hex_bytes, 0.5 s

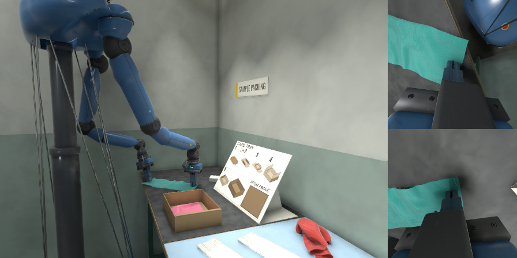R -5 447 1297, 0 100 0, 94 0 -33, 3. L -275 443 1378, 29 93 -21, -89 34 31, 3. Base. Camera 462, 0 10 100, 100 1 0

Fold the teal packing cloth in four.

7E27DC6D9800800800EDC7FF78B709800800800EDD800800800
